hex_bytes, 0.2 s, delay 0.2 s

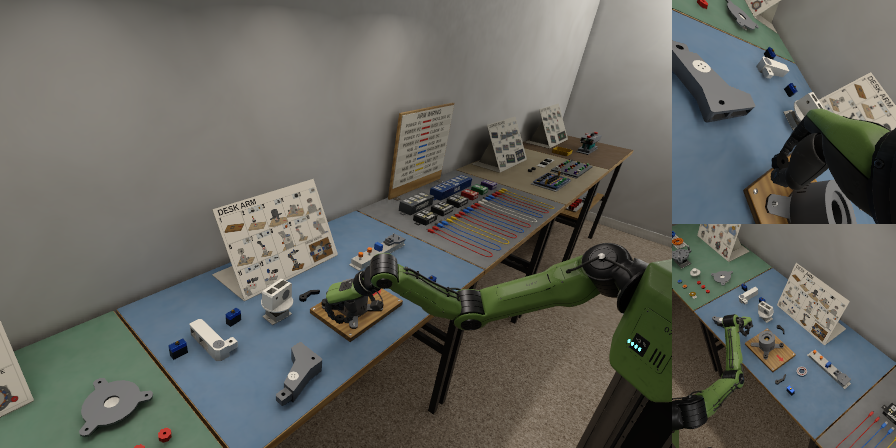R 56 748 879, 5 98 20, -97 0 24, 11, tips 16 27 125, 15 64 126, 7 44 67, -10 42 59. Base. Camera 826, 3 46 89, 100 -6 0

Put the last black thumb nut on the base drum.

800800800800800800FFF8008008008008008008008008008008008007688017DB
